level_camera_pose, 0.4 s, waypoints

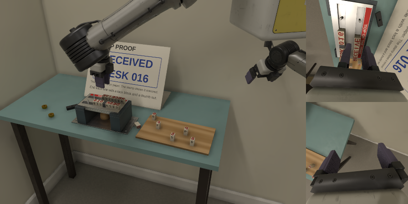R 440 461 959, -11 82 56, 98 0 19, 94. L -215 492 979, -5 100 2, 39 0 92, 29. Base. Camera 1422, 0 52 86, 100 0 0
R610615490489582556598500519094 L446623495495600502539500592029 B500500500

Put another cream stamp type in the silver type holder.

L468624484474592528573500568029
